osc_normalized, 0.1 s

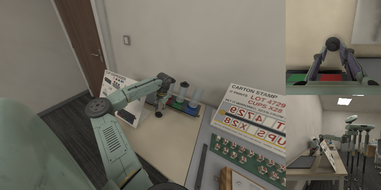R 685 236 62, 0 0 -100, -1 100 0, 38. Base. Head 36 38. Camera 226 51 574, 64 46 -62, 59 -81 0

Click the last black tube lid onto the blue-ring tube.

[-0.002, -0.001, 0.002, 0.000, 0.000, 0.000, 0.37, 0.000, 0.000, 0.000, 0.000, 0.000]
